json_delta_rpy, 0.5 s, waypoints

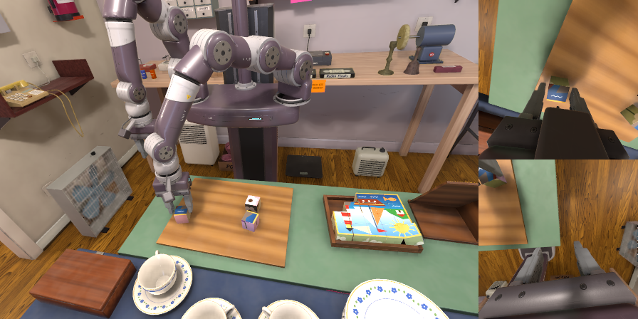R 287 -273 901, 0 0 -100, 10 -99 0, 60. L 444 -127 815, 0 0 -100, -22 98 0, 49. Base. Camera 894 202 1357, -78 -22 -59, -20 98 -9

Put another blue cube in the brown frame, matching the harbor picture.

{"right": {"position": {"x": -0.2, "y": -0.1, "z": 0.0}}, "left": {"position": {"x": 0.1, "y": -0.4, "z": -3.7}, "rotation": {"roll": 0.1, "pitch": 0.0, "yaw": 0.0}, "grip": 0.30}, "base": {"forward": 0.0, "left": -0.1, "turn_left": 0.0}}
